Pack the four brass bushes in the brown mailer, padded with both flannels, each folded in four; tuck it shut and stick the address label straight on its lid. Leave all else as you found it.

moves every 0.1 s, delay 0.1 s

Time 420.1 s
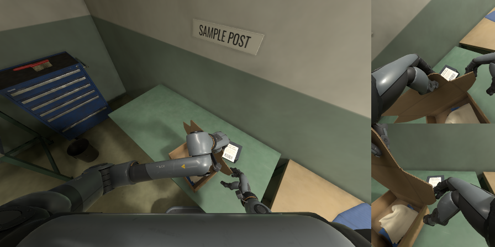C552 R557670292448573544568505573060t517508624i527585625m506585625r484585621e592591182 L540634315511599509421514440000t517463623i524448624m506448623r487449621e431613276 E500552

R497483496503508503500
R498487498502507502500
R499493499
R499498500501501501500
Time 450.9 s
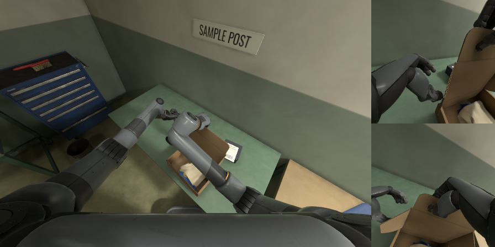C552 R519634347497598521579489561000t517537623i524551624m506553624r487554622e556623259 L502662364553569451428507432058t516490624i527417625m506416624r484416621e439601292 E500552

L503501493497501499500t502503500
L503501493497501500500
L503501493498501500500
L503500494498501499500
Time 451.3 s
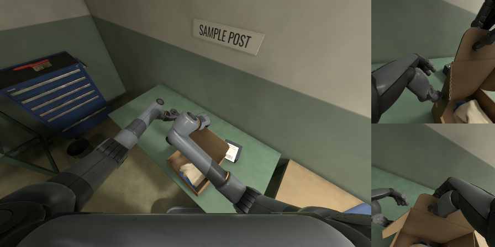C552 R519634347497598521579489561000t517537623i524551624m506553624r487554622e556623259 L503662362553567447426505433058t516491624i527417625m506416624r484416621e439601292 E500552

L503501494498501499500t502502500
L503501494498501499500
L503501494498501499500
L503500495498500500500t502502500
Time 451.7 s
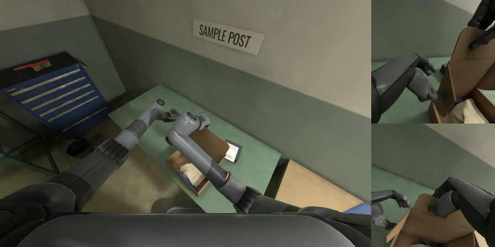C552 R519634347497598521579489561000t517537623i524551624m506553624r487554622e556623259 L503662359552565445425504434058t517491624i527417625m506416624r484416621e439602291 E500552

L502500496499500500500
hold
Rt506520492m500496497r501492496
hold
